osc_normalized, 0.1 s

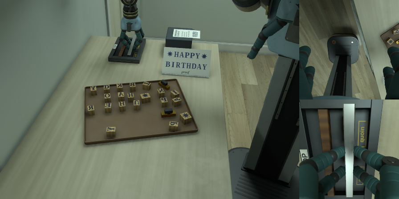R 27 -682 35, -9 -4 -100, -35 94 0, 8, tips 19 -12 130, 19 12 130, -19 12 130, -19 -12 130. L 404 -80 326, 0 0 -100, 0 -100 0, 112, tips 19 66 131, 19 -66 131, -19 -66 131, -19 66 131. Base. Camera 1010 -82 629, -70 -37 -61, -47 88 1

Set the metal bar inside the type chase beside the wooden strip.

[0.006, 0.004, -0.011, 0.009, -0.029, -0.001, 1.00, 0.000, 0.000, 0.000, 0.000, 0.000, 0.000, 0.000, 0.000, 0.000, 0.000, 0.000, 0.000, 0.000, 0.000, 0.000, 0.000, 0.000, 0.000, -1.00, 0.000, 0.000, 0.000, 0.000, 0.000, 0.000, 0.000, 0.000, 0.000, 0.000, 0.000, 0.000, 0.000, 0.000, 0.000]
